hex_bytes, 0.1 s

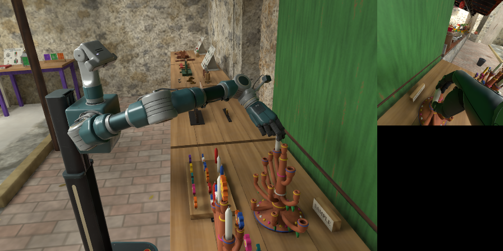R 290 442 886, 43 90 2, 23 -9 -97, 28, tips 15 25 125, 24 69 126, 6 68 125, -10 40 66, -21 39 60. Base. Camera 759, -2 40 92, 100 6 0

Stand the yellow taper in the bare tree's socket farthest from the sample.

7F97FD7BB800800800B43800800800800800800800800800800800800800800800800800800
